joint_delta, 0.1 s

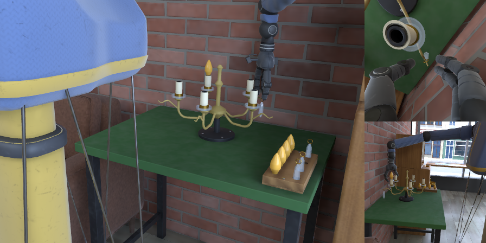R joints 87 27 -106 71 -73 3 102, 911 -208 155, 0 0 -100, 83 55 0, 48, tips 0 -36 177, 15 34 178, -15 34 178. Torso joints 837. Base. Camera -544 -728 520, 80 51 -32, 54 -84 2

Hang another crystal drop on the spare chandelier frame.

R507499491501503508503501t500500500i500501500m500501500 B500500500
